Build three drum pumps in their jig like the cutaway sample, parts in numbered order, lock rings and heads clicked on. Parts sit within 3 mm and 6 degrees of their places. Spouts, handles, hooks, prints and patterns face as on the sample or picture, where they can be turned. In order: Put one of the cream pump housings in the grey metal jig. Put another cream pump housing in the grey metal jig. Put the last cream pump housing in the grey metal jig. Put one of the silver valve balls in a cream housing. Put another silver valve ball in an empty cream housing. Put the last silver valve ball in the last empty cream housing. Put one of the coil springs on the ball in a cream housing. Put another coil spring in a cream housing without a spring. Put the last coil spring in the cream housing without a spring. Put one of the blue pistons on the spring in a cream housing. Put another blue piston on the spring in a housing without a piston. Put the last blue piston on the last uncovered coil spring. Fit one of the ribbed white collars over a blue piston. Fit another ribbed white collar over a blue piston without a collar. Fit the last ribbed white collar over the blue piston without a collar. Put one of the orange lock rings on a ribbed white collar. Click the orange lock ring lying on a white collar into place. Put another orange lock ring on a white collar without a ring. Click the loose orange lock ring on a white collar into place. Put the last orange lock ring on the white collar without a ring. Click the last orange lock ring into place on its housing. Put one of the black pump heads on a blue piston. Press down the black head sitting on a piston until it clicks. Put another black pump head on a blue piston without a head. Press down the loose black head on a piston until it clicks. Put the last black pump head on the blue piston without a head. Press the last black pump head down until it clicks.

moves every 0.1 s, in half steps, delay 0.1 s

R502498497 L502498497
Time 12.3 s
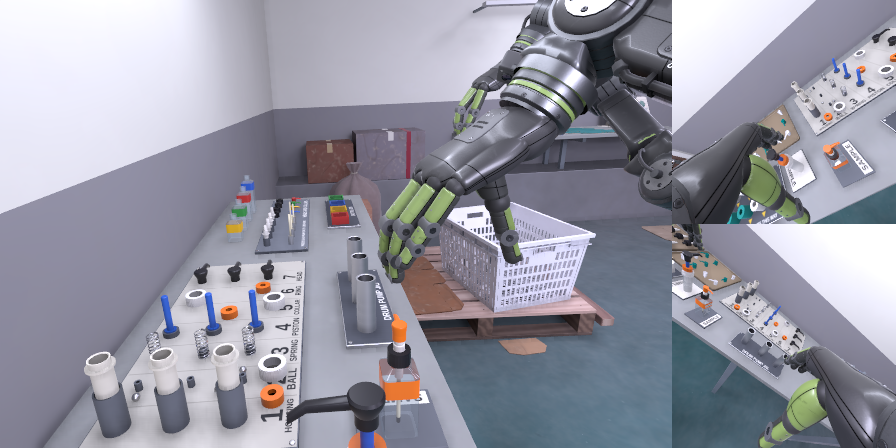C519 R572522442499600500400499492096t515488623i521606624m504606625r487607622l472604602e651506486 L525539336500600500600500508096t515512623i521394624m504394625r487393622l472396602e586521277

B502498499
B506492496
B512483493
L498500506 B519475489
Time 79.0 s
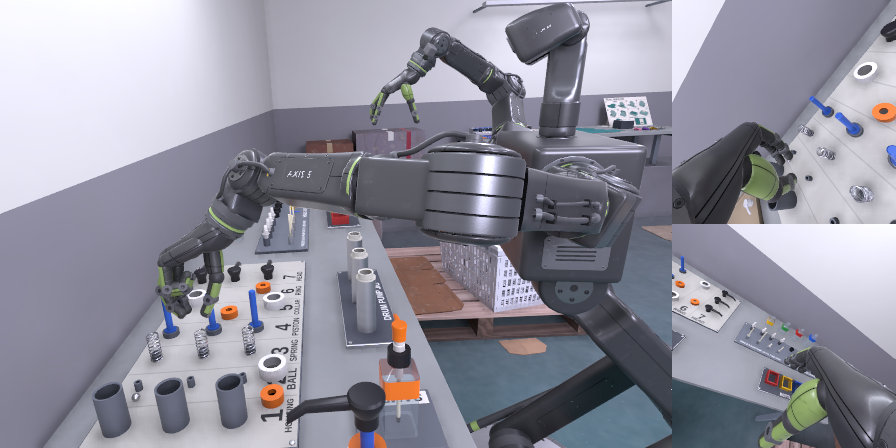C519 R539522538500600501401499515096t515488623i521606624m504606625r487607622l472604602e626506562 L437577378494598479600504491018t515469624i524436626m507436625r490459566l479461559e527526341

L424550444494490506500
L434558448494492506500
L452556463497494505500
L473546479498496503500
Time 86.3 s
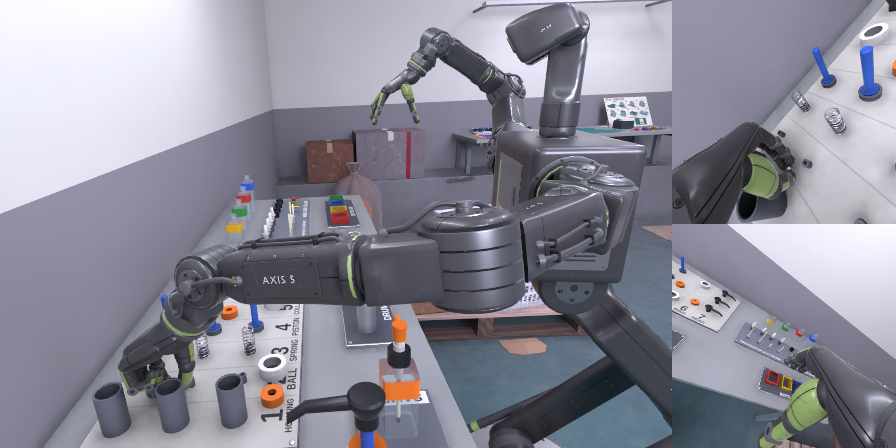C519 R539522538500600500401499515096t515488623i521606624m504606625r487607622l472604602e626506562 L434600366501600500597499478007t515466625i524445626m507444626r490459566l478461559e528540335

Lr500500497l501500498
Lt501494499i499502499m500503499l501500497
Li499503499r500500497
Lr500499498l500499498
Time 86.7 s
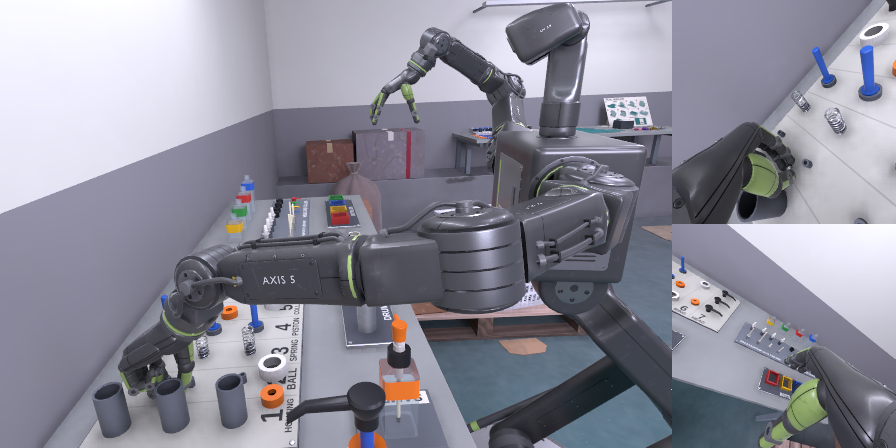C519 R539522538500600500401499515096t515488623i521606624m504606625r487607622l472604602e626506562 L435600366501600500597499478005t515464625i524444626m507446625r490460563l479461557e528540335

Lr500499498
hold
L503496499
L507476507
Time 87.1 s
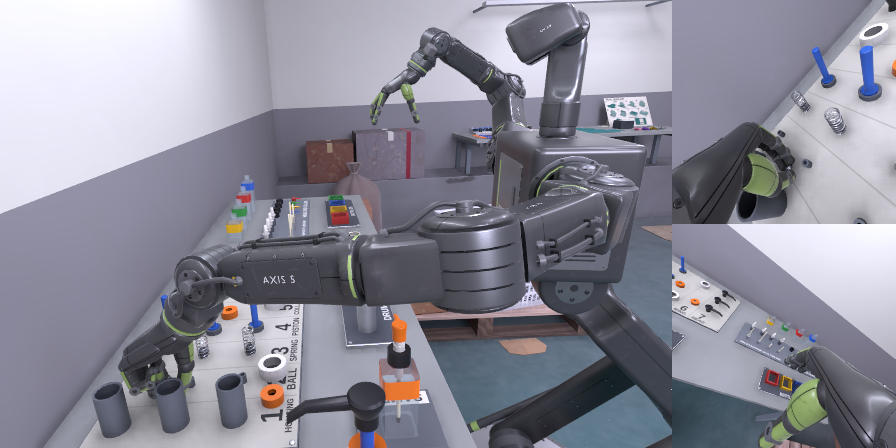C519 R539522538500600500401499515096t515488623i521606624m504606625r487607622l472604602e626506562 L435600366501600500597499478004t515464625i524445626m507446625r490459561l479460555e529540335

L515452520500502500500
L531432540e514460490
L544424556500504500500
L552424566500504500500
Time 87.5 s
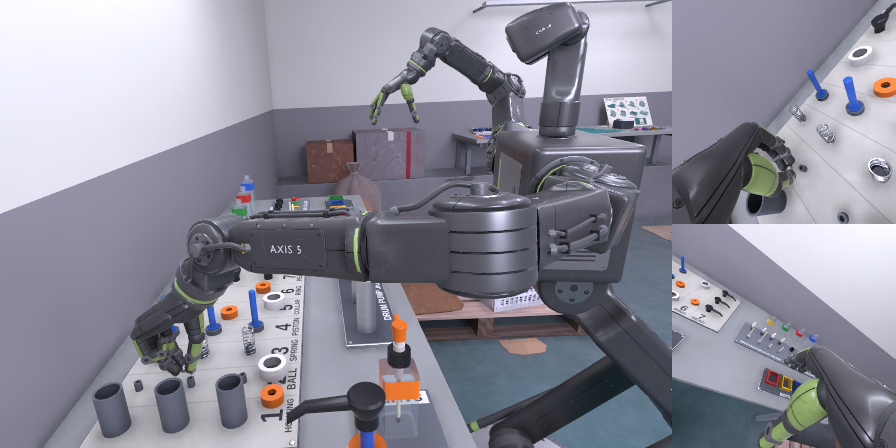C519 R539522538500600501401500515096t515488623i521606624m504606625r487607622l472604602e626506562 L441587375501600500597499476004t515464625i524445626m507446625r490459561l479460555e531533333

L555430568500504500500
L556432571500504500500
L556434574500504500500
L558438575500506500500e503464509
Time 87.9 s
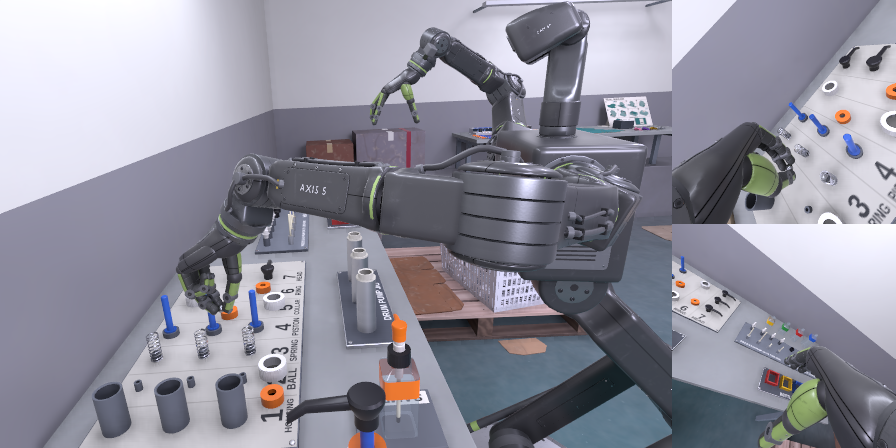C519 R539522538500600500401500515096t515488623i521606624m504606625r487607622l472604602e626506562 L453573390500600500596500473004t515464625i524445626m507446625r490459561l479460555e534527332

L560440576
L560442576501504498500
L560444579501506498500
L562448580500506500500
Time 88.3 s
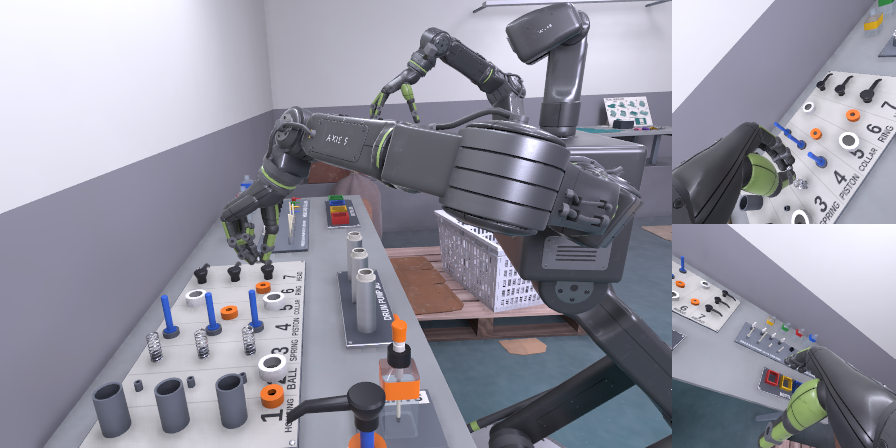C519 R539522538500600500401500515096t515488623i521606624m504606625r487607622l472604602e626506562 L466560407500600500595500469004t515464625i524445626m507446625r490459561l479460555e533519336

L560454579500506500500e492458533
L564456581
L565460582501504498500
L566466585501506498500
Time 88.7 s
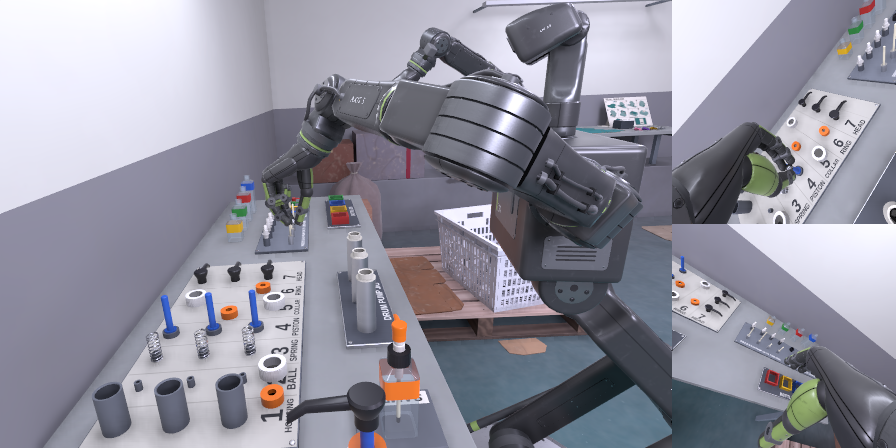C519 R539522538500600500401499515096t515488623i521606624m504606625r487607622l472604602e626506562 L480551425500600500594500466004t515464625i524445626m507446625r490459561l479460555e531510344

L566472585500506500500e489458555
L566484585500506500500e490458558
L567500586500506500500e486466563
L564524581502506501500e484478564
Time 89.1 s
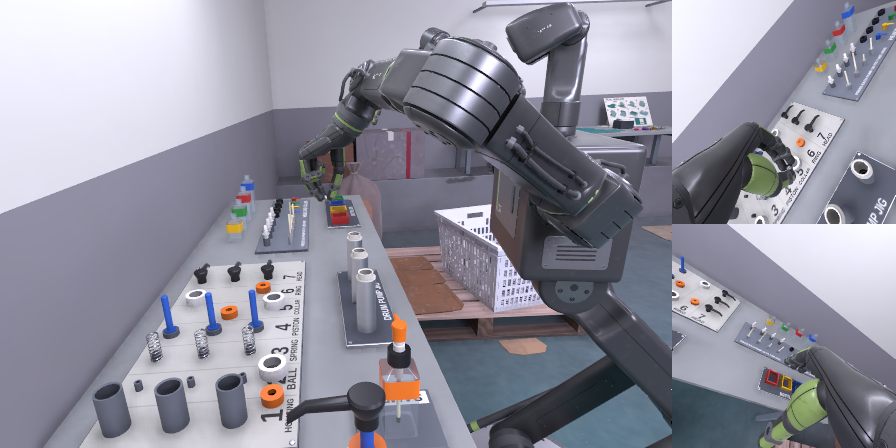C519 R539522538500600500401499515096t515488623i521606624m504606625r487607622l472604602e626506562 L495548444500600499592500462004t515464625i524445626m507446625r490459561l479460555e529501358

L556548571
L544574553501504498500
L528588533
L516580516
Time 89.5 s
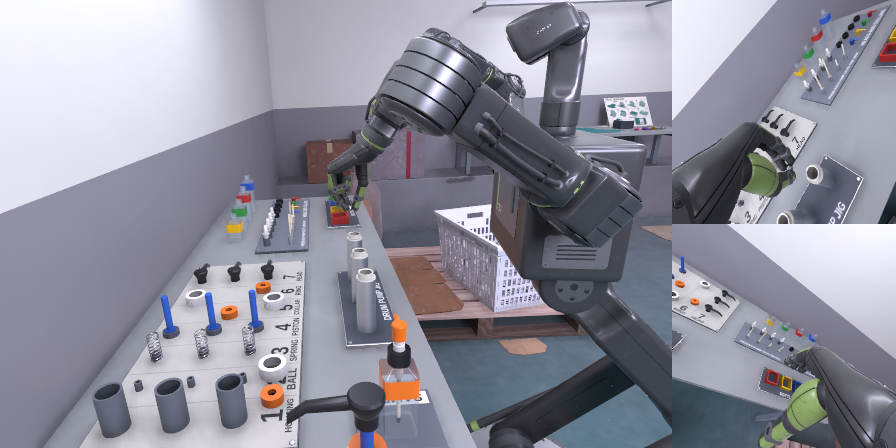C519 R539522538499600500401499515096t515488623i521606624m504606625r487607622l472604602e626506562 L505563457500600499591500459004t515464625i524445626m507446625r490459561l479460555e523503370

L507562504e485518519
L501532498
L501510498
hold
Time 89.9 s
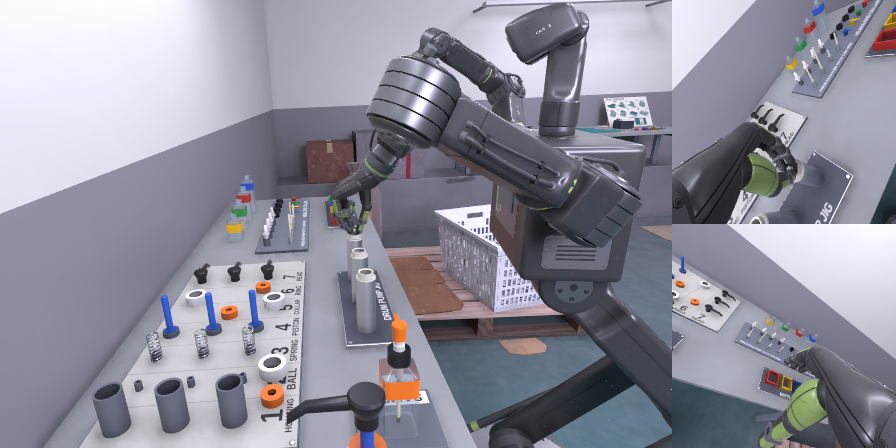C519 R539522538500600500401499515096t515488623i521606624m504606625r487607622l472604602e626506562 L506572457501600500591499459004t515464625i524445626m507446625r490459561l479460555e521506372

hold
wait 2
L501496496
hold
hold
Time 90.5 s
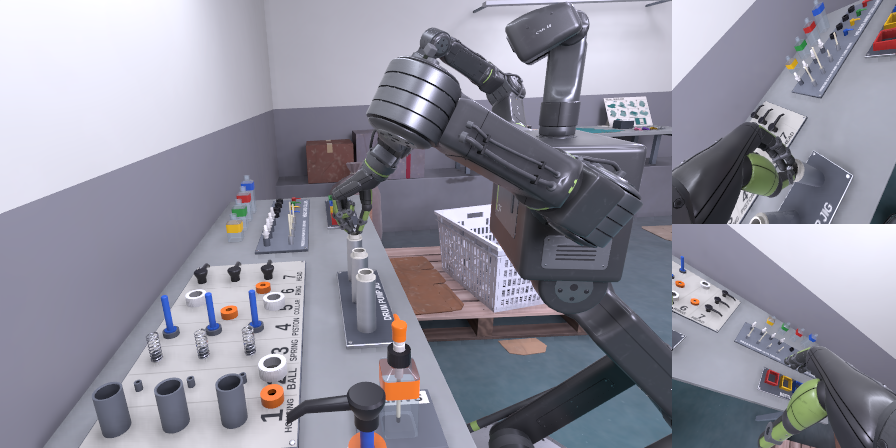C519 R539522538500600500401499515096t515488623i521606624m504606625r487607622l472604602e626506562 L506572457500600500591499459004t515464625i524445626m507446625r490459561l479460555e521505372

hold
Lt500497499i500502499m500501500
Lt499500500i500501500m500501500
L499500497t500502500i500498500m500498500
Lt500504500i500495500m500495500
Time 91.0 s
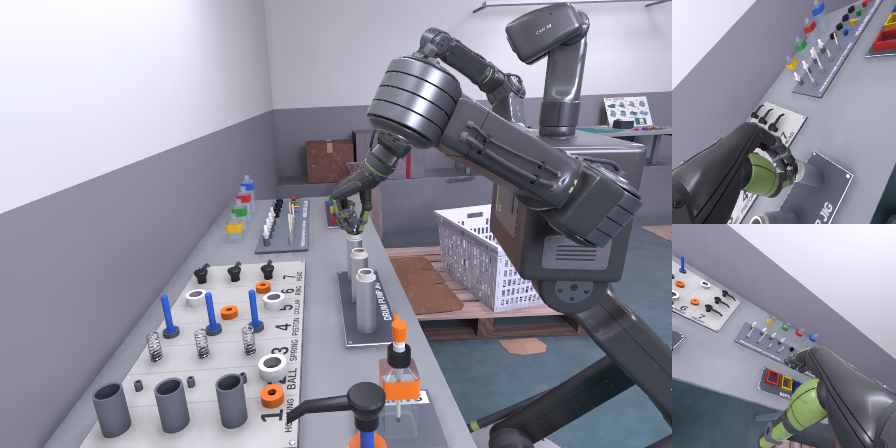C519 R539522538500600500401499515096t515488623i521606624m504606625r487607622l472604602e626506562 L506572457500600500591499459006t515465625i524444626m507446626r490459561l479460555e521506372

Lt500510500i500488500m500487500r500500501l500500501
Lt500511500i500487500m500486500r500500502l500500502
Lt500507500r500501503
Li500496500r500501503l500500502
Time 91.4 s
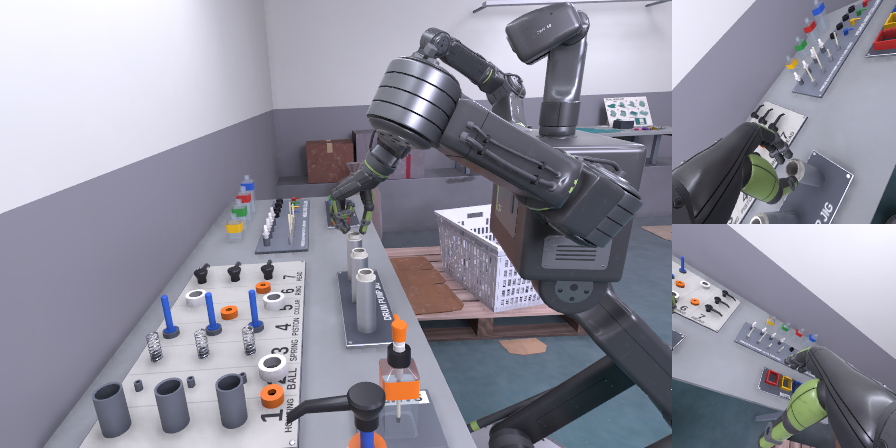C519 R539522538500600500401499515096t515488623i521606624m504606625r487607622l472604602e626506562 L506572457500600500591499459029t515476625i524431626m507432625r490459563l478460557e521506372

Lr500500502
Lr500500502
Ll500501501
L501498498
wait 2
Ll501500501
hold
L495490489500502500500
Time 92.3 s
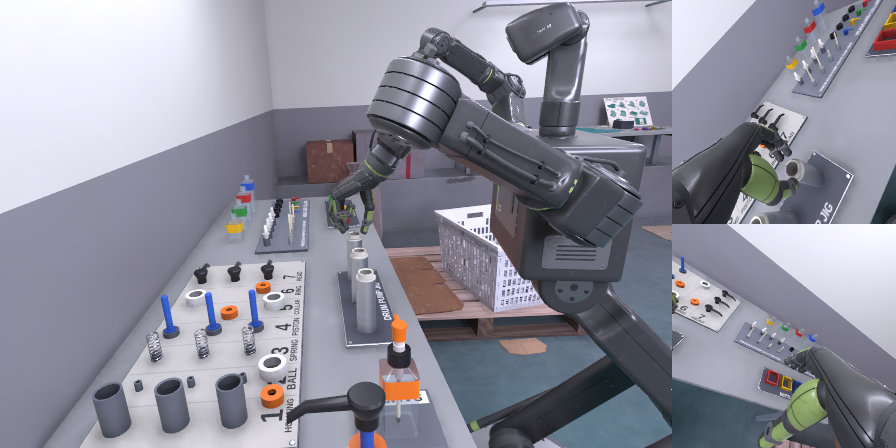C519 R539522538500600500401499515096t515488623i521606624m504606625r487607622l472604602e626506562 L506572457500600500591499459031t515476625i524430626m507430625r490460566l479461559e521506372

L485476476
L470468456502506501500
L454470433500508500500
L445478417500510500500
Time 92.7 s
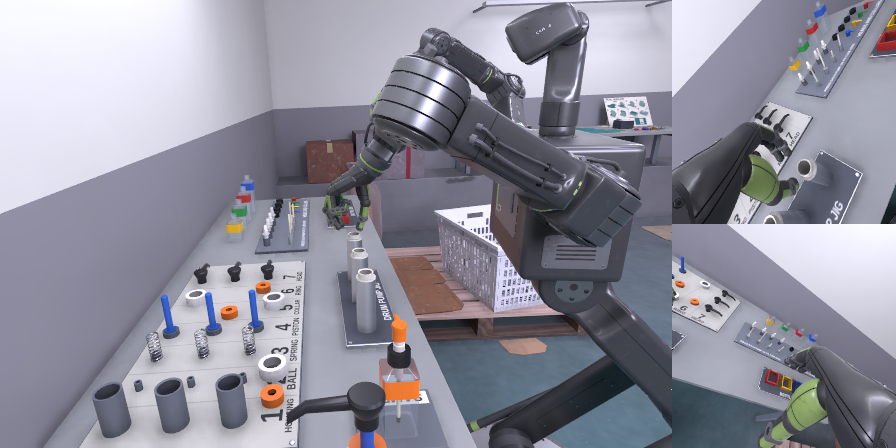C519 R539522538499600500401499515096t515488623i521606624m504606625r487607622l472604602e626506562 L501567451500600500590500456031t515476625i524430626m507430625r490460566l479461560e524507360

L439484411500510500500e527526420
L438490413500510500500e530526426
L440492414500512500500
L438498413500512500500
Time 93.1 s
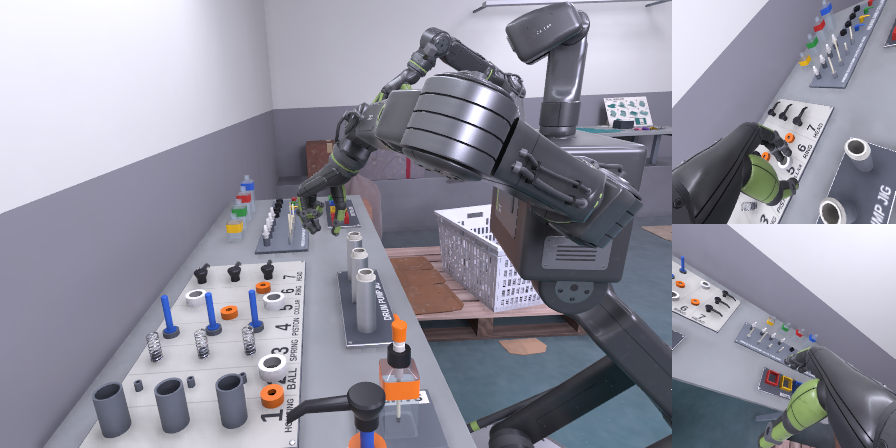C519 R539522538500600500401499515096t515488623i521606624m504606625r487607622l472604602e626506562 L487564432500600500586500450031t515476625i524430626m507430625r490460566l479461560e530514343

L438502413500510500500
L440508414500510500500
L440514414500512500500e518532466
L441526415499512502500e515526474
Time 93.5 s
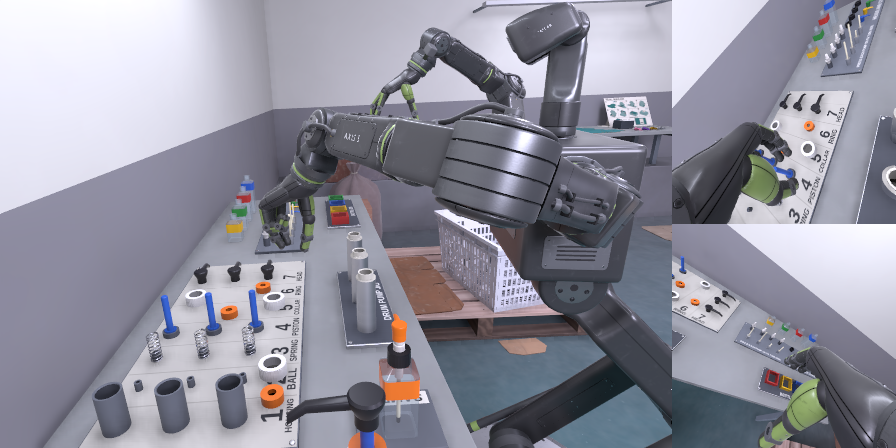C519 R539522538499600500401499515096t515488623i521606624m504606625r487607622l472604602e626506562 L473565413500600500582500443031t515476625i524430626m507430625r490460566l479461560e534522334

L444536419499510502500
L450550428500508500500
L458566441500508500500
L470578456
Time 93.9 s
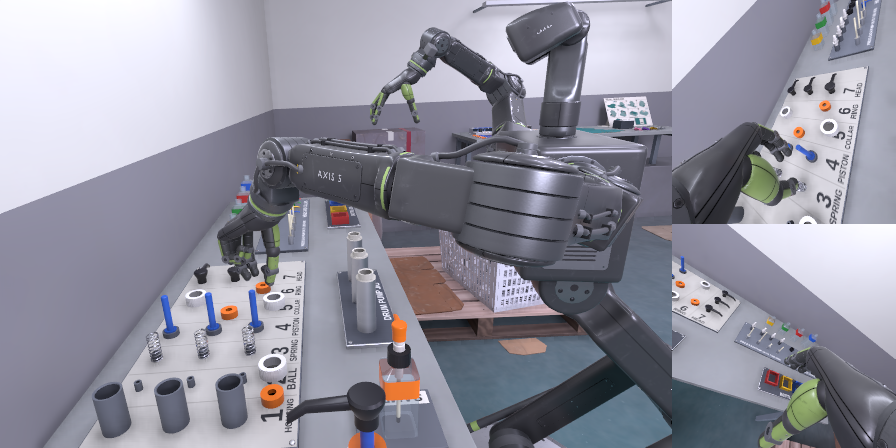C519 R539522538499600500401499515096t515488623i521606624m504606625r487607622l472604602e626506562 L461574397500600500578500437031t515476625i524430626m507430625r490460566l479461560e535530330

L485580476499502502500
L495568489499502502500
L499546497
L502524501
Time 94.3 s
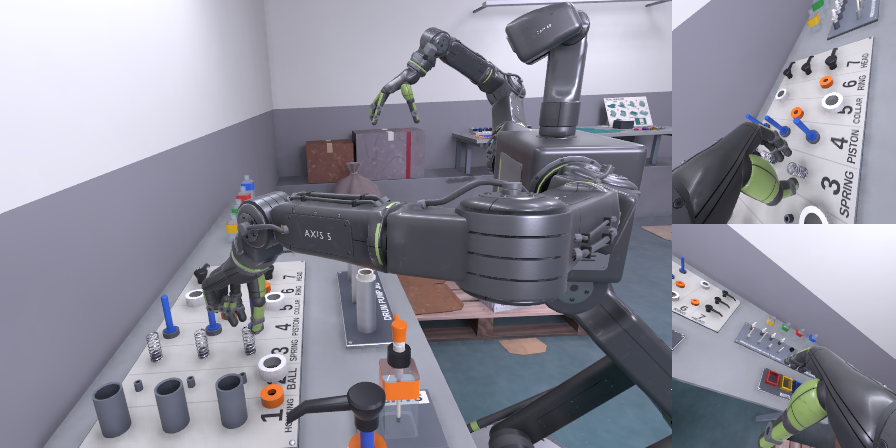C519 R539522538500600500401499515096t515488623i521606624m504606625r487607622l472604602e626506562 L457590392500600500576500435031t515476625i524430626m507430625r490460566l479461560e535536330

L503508499
hold
hold
hold
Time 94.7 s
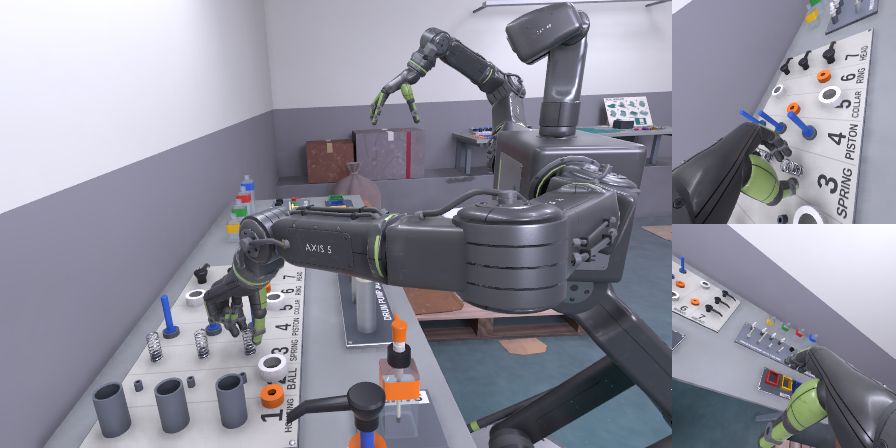C519 R539522538500600500401500515096t515488623i521606624m504606625r487607622l472604602e626506562 L457593392500600500576500435031t515476625i524430626m507430625r490460566l479461560e535536329

hold
L502498501
hold
L502498501e498490503
L502498501e498490503
Le499496502
hold
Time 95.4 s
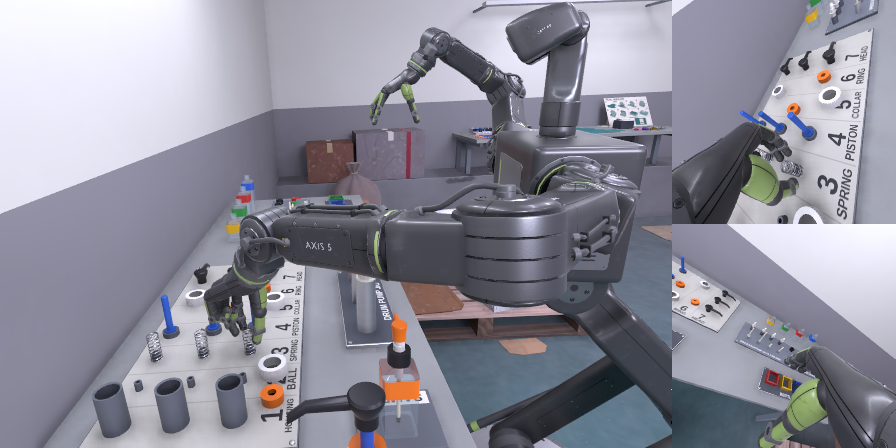C519 R539522538500600500401499515096t515488623i521606624m504606625r487607622l472604602e626506562 L457593392500600500576500435031t515476625i524430626m507430625r490460566l479461560e534535330

Lt500493500i500506500m500505500
hold
L502496501i500507500m500505500
Lt500494500i500507500m500505500
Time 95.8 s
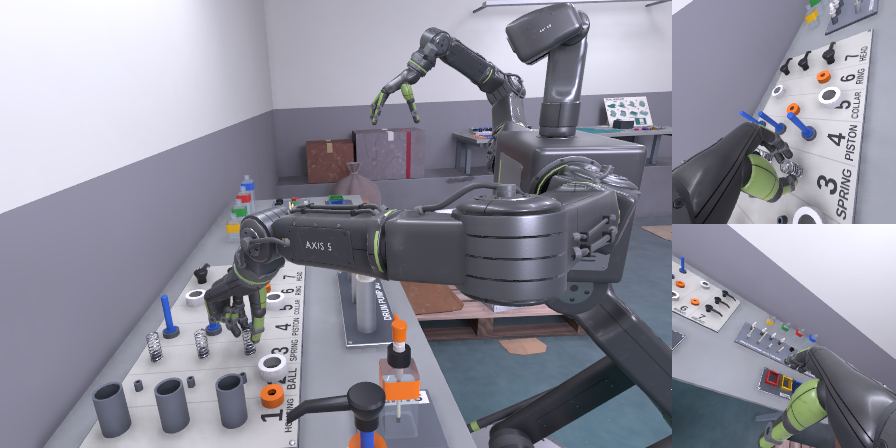C519 R539522538500600500401499515096t515488623i521606624m504606625r487607622l472604602e626506562 L457593392500600500576500435019t515470625i524436626m507435625r490460566l479461560e534535330

Lt500495500i500507500m500505500
Lt500494500i499507500m500505500
Lt500497499i499503499m499501500
Lt501493498i499504499m499502499r500500499l500500498
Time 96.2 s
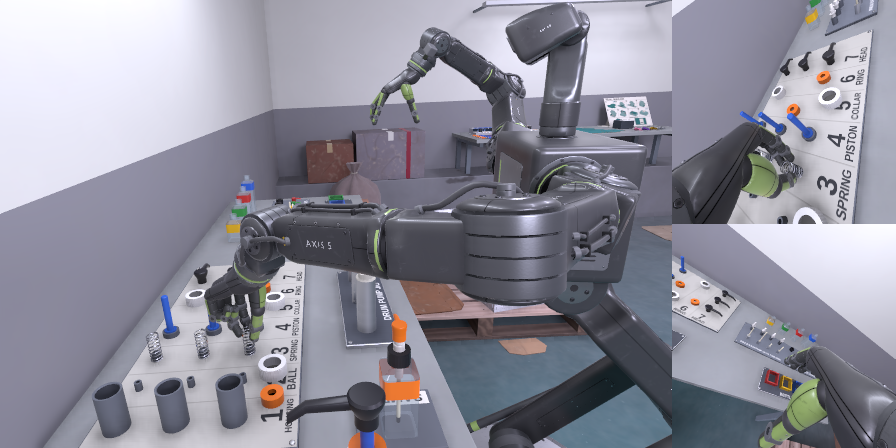C519 R539522538500600500401499515096t515488623i521606624m504606625r487607622l472604602e626506562 L457592392500600500576500435014t514468626i524441627m507438626r490460566l479461560e534535330

L501496498i499503498r500500497
L501480498l500500497
L504462501r500500497
L524448507
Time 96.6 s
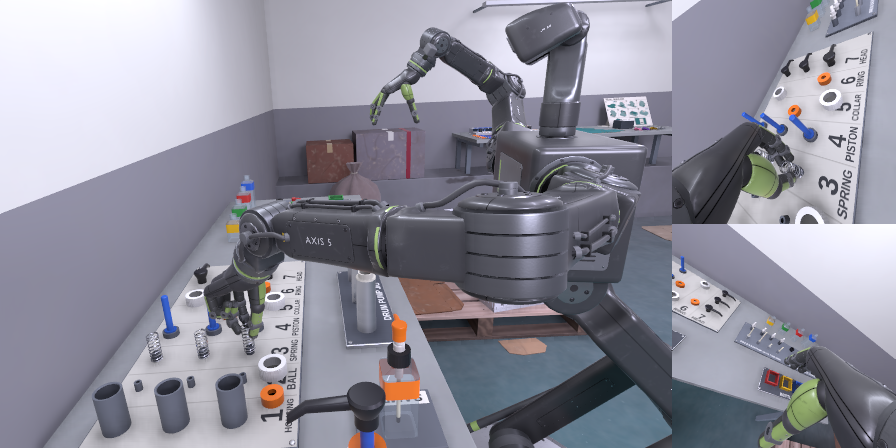C519 R539522538500600500401500515096t515488623i521606624m504606625r487607622l472604602e626506562 L458588392500600500576500435013t514467625i524440626m506438626r490460563l479461557e535534330

L548440515r500499498l500499498
L568434521
L583438524
L592440528
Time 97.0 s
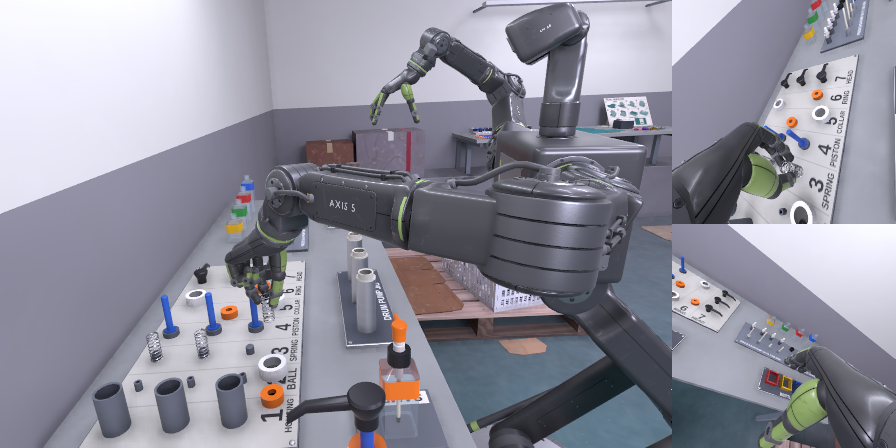C519 R539522538500600500401500515096t515488623i521606624m504606625r487607622l472604602e626506562 L471575397499600500576500435013t514467625i524440626m506438626r491459561l479460555e541530325

L592444528
L594446529e530480484
L595452530e528478487
L595460530
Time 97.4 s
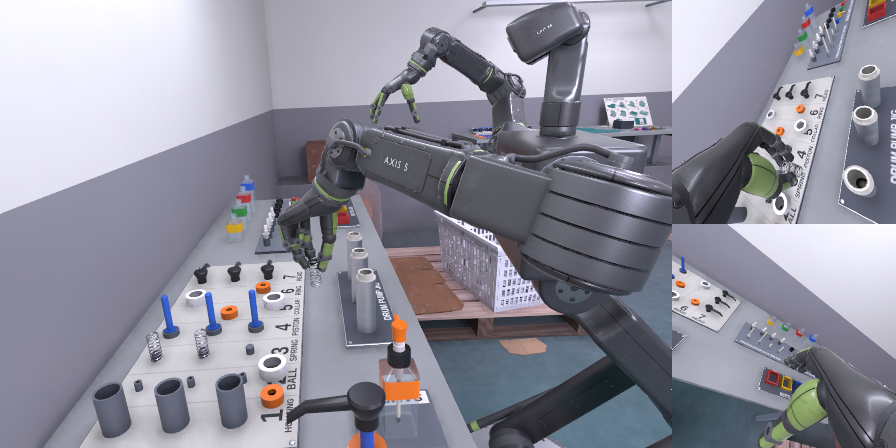C519 R539522538500600500401500515096t515488623i521606624m504606625r487607622l472604602e626506562 L492564403499600500576501435013t514467625i524440626m506438626r491459561l479460555e548526321

L592472528
L570492521
L544510513
L520512506
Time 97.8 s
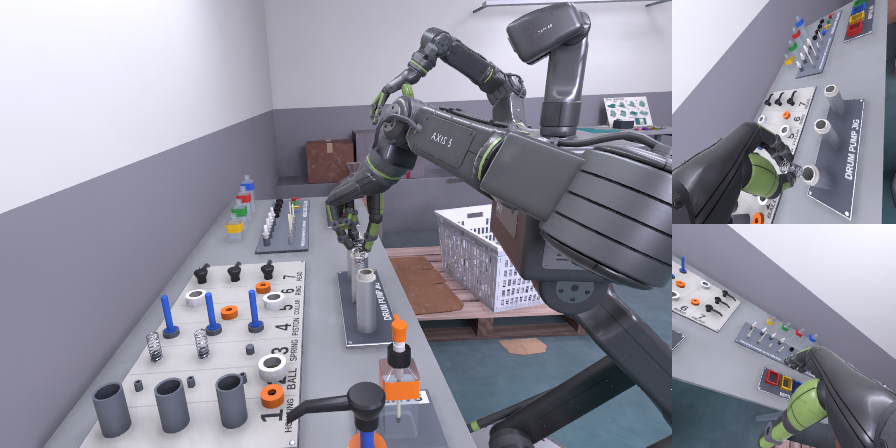C519 R540522538499600500401499515096t515488623i521606624m504606625r487607622l472604602e626506562 L508562407499600500576500435013t514467625i524440626m506438626r491459561l479460555e551526320

hold
L500500500
hold
hold
L500502500
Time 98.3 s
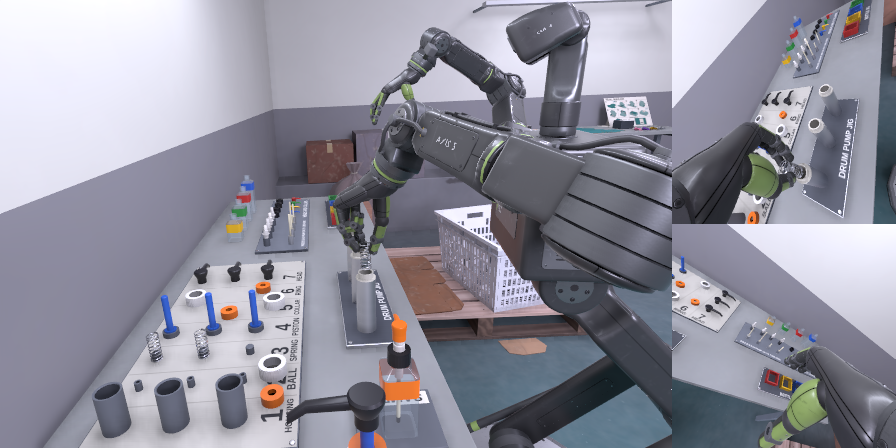C519 R539522538500600500401499515096t515488623i521606624m504606625r487607622l472604602e626506562 L509563407500600500576500435013t514467625i524440626m506438626r491459561l479460555e551526319

L497508501
L497518501
L500526500
L501532498
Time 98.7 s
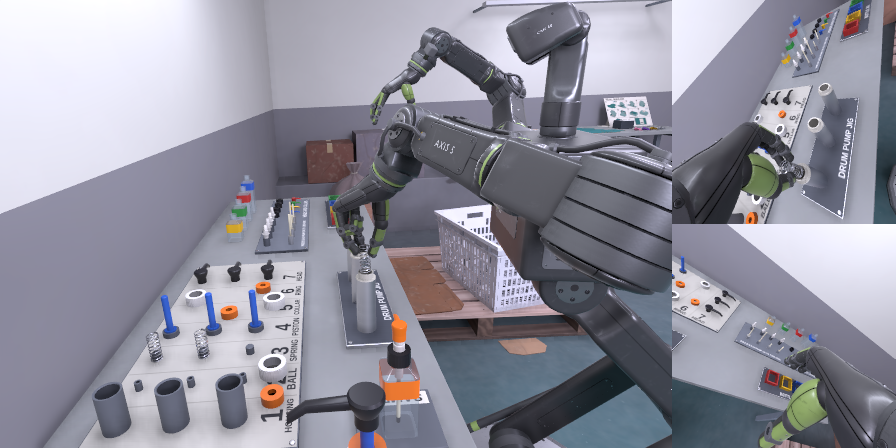C519 R539522538499600500401499515096t515488623i521606624m504606625r487607622l472604602e626506562 L508565408500600500576500435013t514467625i524440626m506438626r491459561l479460555e551527319

L501534498
L500522500
hold
Lt500494498r499500499
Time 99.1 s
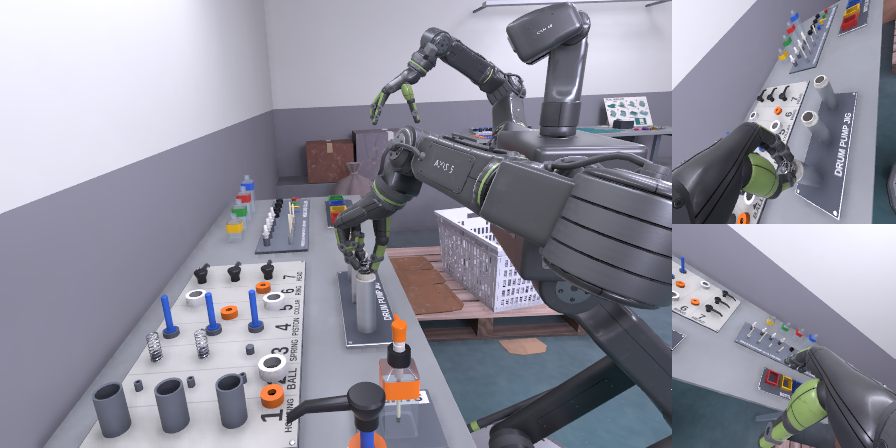C519 R539522538499600500401499515096t515488623i521606624m504606625r487607622l472604602e626506562 L508571408500600500576500435013t514467625i524440626m506438626r491459561l479460555e551529319

hold
Lt500496499i500503499
Lt500499500i500501500m500501500r501500500
L498496499t501501500i500499500m500499500r501500501
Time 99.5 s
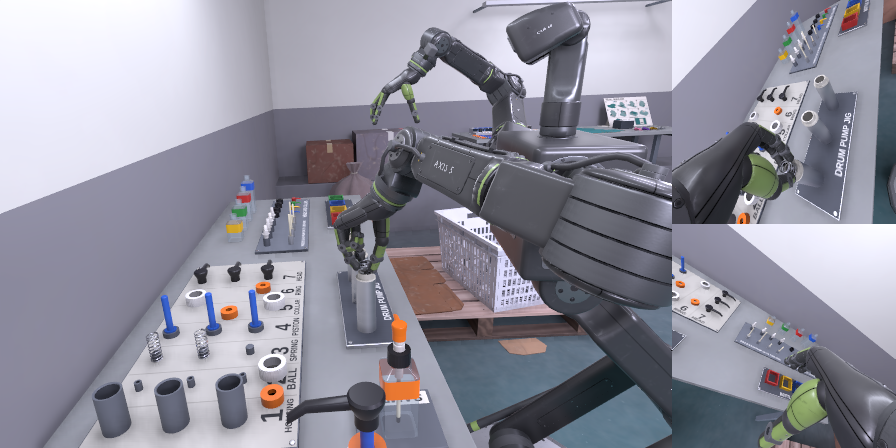C519 R539522538499600500401499515096t515488623i521606624m504606625r487607622l472604602e626506562 L508571408500600500576500435014t514467625i524440626m506438626r490459560l478460555e551529319

Lt501503500i500496500m500497500
Lt501505500i500494500m500494500
Lt501509500i500490500m500491500r500500502l500500502
L498496499t500506500i500493500m500495500r499500502
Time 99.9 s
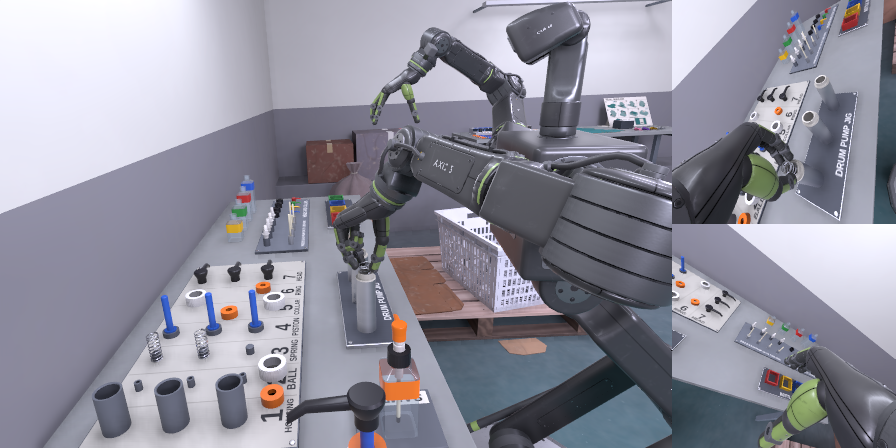C519 R539522538499600500401499515096t515488623i521606624m504606625r487607622l472604602e626506562 L508571408500600500576500435022t515472625i524436626m506434626r491459561l479460555e551529319

L482484495
L457472488i499500500r499500502l500500502
L427470483r500500502e488482511
L406474478
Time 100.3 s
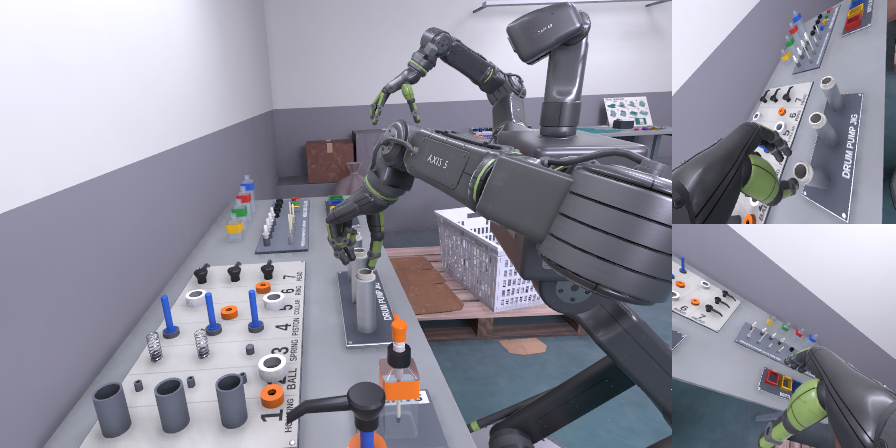C519 R540522538499600500401499515096t515488623i521606624m504606625r487607622l472604602e626506562 L502567406500600500576500435031t515476625i524430626m506430626r490459564l478460558e549527320

L397480474t500499500r500500501l500501501
L395488473r500501501
L395496473
L395500473l501501501
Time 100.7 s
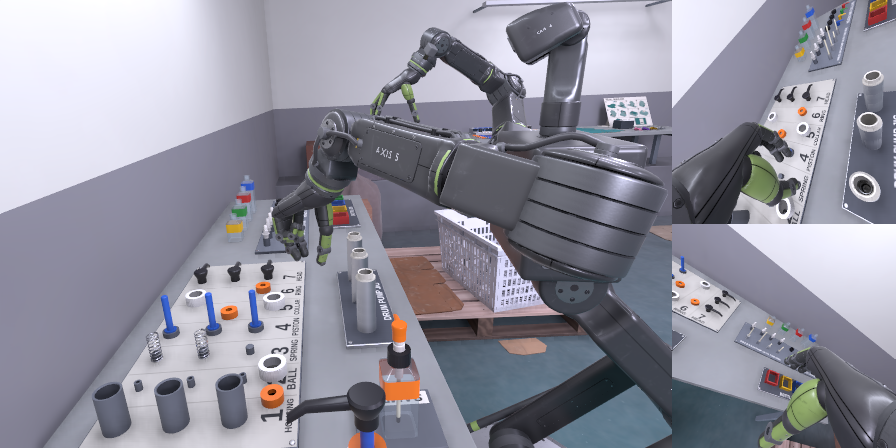C519 R539522538499600500401499515096t515488623i521606624m504606625r487607622l472604602e626506562 L479563401500600500576500435031t515476625i523431626m506430626r490460566l478460559e542526326

L397508474e459496535
L397516474
L401528475
L406540475
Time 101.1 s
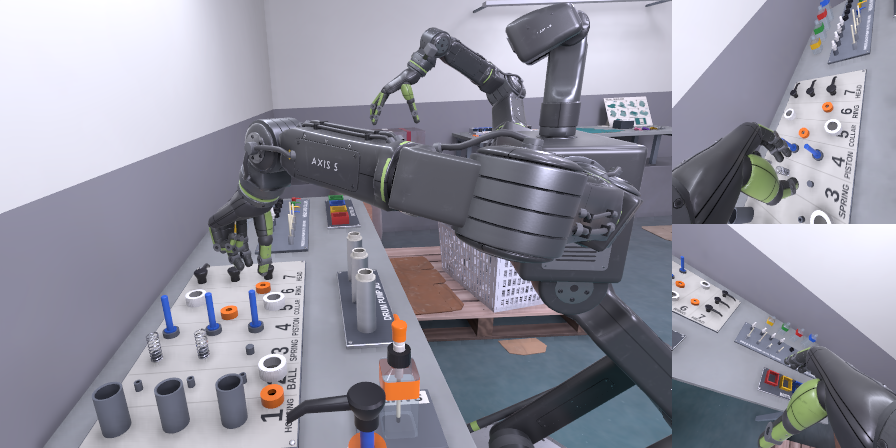C519 R539522538499600500401499515096t515488623i521606624m504606625r487607622l472604602e626506562 L456566396501600500576500435030t515476625i523431626m506430626r490460566l479461560e532527335

L418558479
L435574483
L459584489e478536522
L482582495e489532509
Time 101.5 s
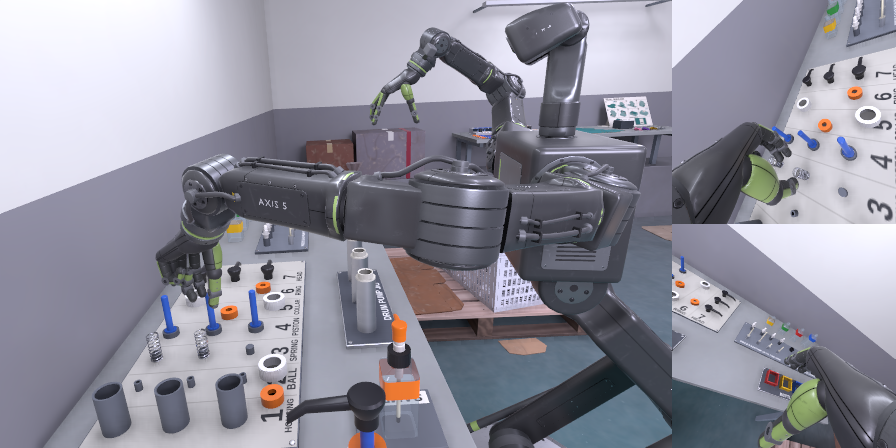C519 R539522538500600500401500515096t515488623i521606624m504606625r487607622l472604602e626506562 L439580392501600500576500435030t515476625i523431626m506430626r490460566l479461560e524534343

L497562498e497526501
L502538497e498516499
L501516498
L503504499
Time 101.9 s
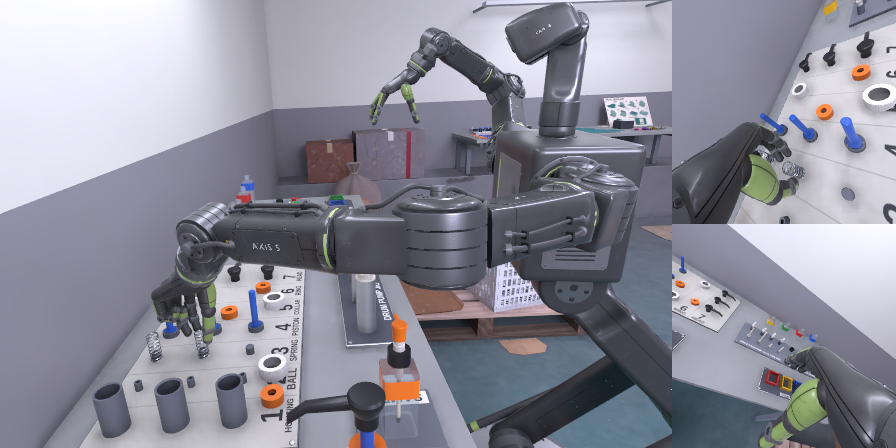C519 R539522538500600500401499515096t515488623i521606624m504606625r487607622l472604602e626506562 L438592391500600500576500435030t515476625i523431626m506430626r490460566l479461560e523538343

hold
hold
hold
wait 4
Lt500493500i500507500m500506500
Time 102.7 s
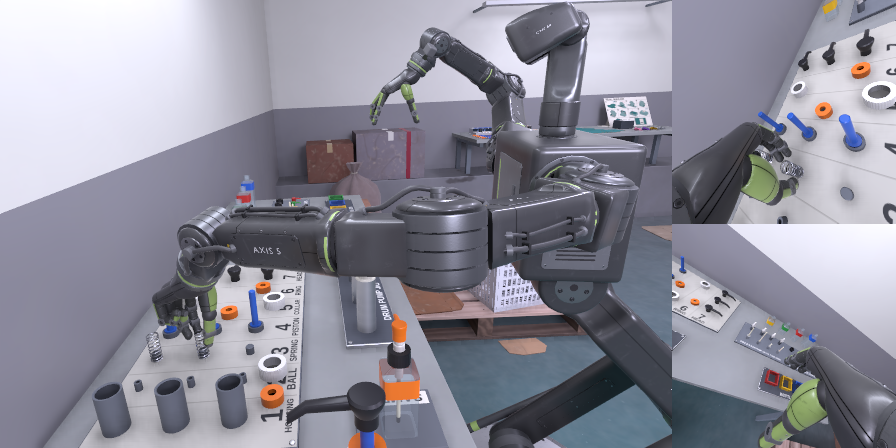C519 R539522538500600500401500515096t515488623i521606624m504606625r487607622l472604602e626506562 L438593391500600500576500435030t515476625i523431626m506430626r490460566l479461560e523538343

L504496498
Lt500493499i500507499m500506499
Lt500494499i500507499m500506499
Lt500495500i500506500m500506500
